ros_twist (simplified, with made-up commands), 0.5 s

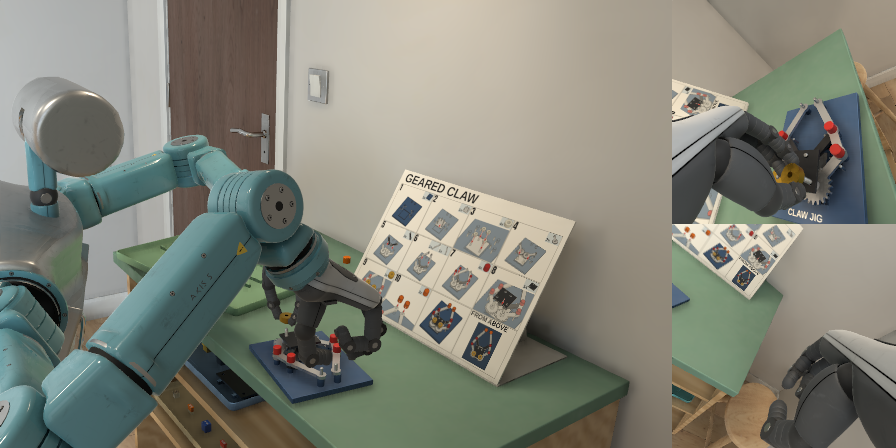R 490 -392 207, 0 0 -100, 99 15 0, 8, tips 18 30 107, 18 63 108, 6 43 74. L 531 9 79, 0 0 -100, -75 66 0, 16, tips 15 -31 124, 24 -62 125, 6 -61 125. Base. Camera 272 -1008 574, 30 90 -30, 95 -30 5

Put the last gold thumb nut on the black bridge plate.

right_twist: {linear: {x: 0.000, y: 0.000, z: 0.000}, angular: {x: 0.00, y: 0.00, z: 0.00}}
right_gripper: {position: 0.008}
right_thumb: {thumb_x: 0.000, thumb_y: 0.000, thumb_z: 0.000}
right_index: {index_x: 0.000, index_y: 0.000, index_z: 0.000}
right_middle: {middle_x: 0.000, middle_y: 0.000, middle_z: 0.000}
left_twist: {linear: {x: -0.001, y: -0.005, z: -0.009}, angular: {x: 0.01, y: 0.00, z: -0.02}}
left_gripper: {position: 0.001}
left_thumb: {thumb_x: -0.002, thumb_y: 0.004, thumb_z: 0.001}
left_index: {index_x: 0.000, index_y: 0.000, index_z: 0.000}
left_middle: {middle_x: 0.001, middle_y: -0.003, middle_z: 0.000}
cmd_vel: {linear: {x: 0.000, y: 0.000}, angular: {z: 0.000}}
